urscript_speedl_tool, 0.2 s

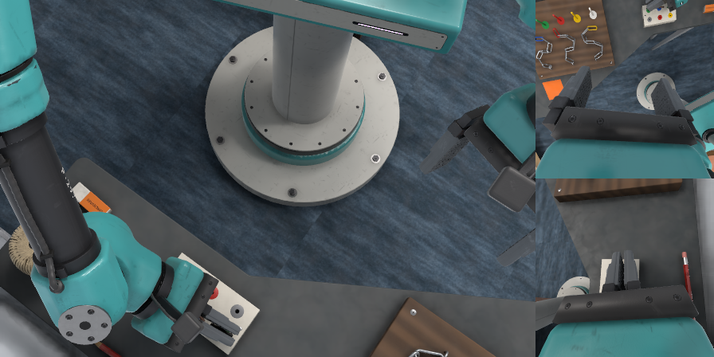R -56 800 41, 73 57 -39, -47 -1 -88, 4. L 189 543 140, -40 84 -36, -57 8 82, 94. Camera 854, 0 96 29, 100 0 0

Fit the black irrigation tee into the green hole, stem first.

speedl(in_tool([-0.017, -0.001, 0.012, 0.00, 0.00, 0.00]), a=5) # right
rq_move(255) # right
speedl(in_tool([0.000, 0.000, 0.000, 0.00, 0.00, 0.00]), a=5) # left
rq_move(0) # left
